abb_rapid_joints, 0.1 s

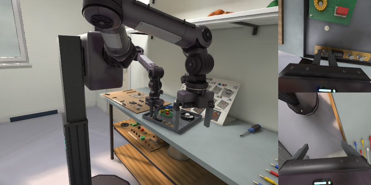R joints 53 133 -63 126 -74 18 -164, 201 -520 213, 0 0 -100, 97 -25 0, 110. L joints 88 -2 -111 93 -69 -3 24, 360 -72 37, 0 0 -100, 34 -94 0, 21. Torso joints 758. Base. Camera -210 -864 466, 48 83 -27, 87 -49 2
T_ROB_R: MoveAbsJ [52.7,133.3,-62.5,126.1,-73.5,18.4,-163.9], vmax, fine, tool0;
T_ROB_R: g_MoveTo 110.0;
T_ROB_L: MoveAbsJ [88.4,-1.9,-111.0,93.2,-69.2,-2.8,24.5], vmax, fine, tool0;
T_ROB_L: g_MoveTo 21.5;
Set_torso [758.5];
Set_base [0.0,0.0,0.0];

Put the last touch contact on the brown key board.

T_ROB_L: g_MoveTo 28.6;
Set_base [0.0,0.1,0.0];
